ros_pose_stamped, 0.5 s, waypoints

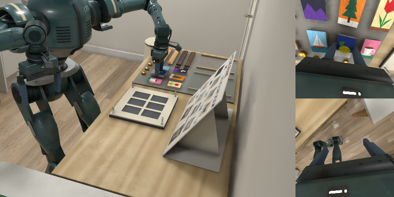R 327 -302 975, 0 -1 -100, 0 -100 1, 110. L 298 369 833, 0 1 -100, 34 -94 -1, 49. Base. Camera 1136 -782 1504, -53 68 -51, 76 64 7
right_pose: {position: {x: 0.3271, y: -0.3023, z: 0.9748}, orientation: {x: 1.000, y: 0.000, z: 0.001, w: 0.005}}
right_gripper: {position: 0.1100}
left_pose: {position: {x: 0.2976, y: 0.3686, z: 0.8334}, orientation: {x: -0.985, y: -0.171, z: -0.003, w: 0.003}}
left_gripper: {position: 0.0487}
base: {forward: 0.0000, left: 0.0000, turn_left: 0.000}

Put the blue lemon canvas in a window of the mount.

right_pose: {position: {x: 0.3270, y: -0.3023, z: 0.9751}, orientation: {x: 1.000, y: 0.000, z: 0.001, w: 0.005}}
left_pose: {position: {x: 0.3411, y: 0.3154, z: 0.8799}, orientation: {x: -0.984, y: -0.178, z: -0.002, w: 0.003}}
left_gripper: {position: 0.0388}
base: {forward: -0.0001, left: 0.0000, turn_left: 0.000}
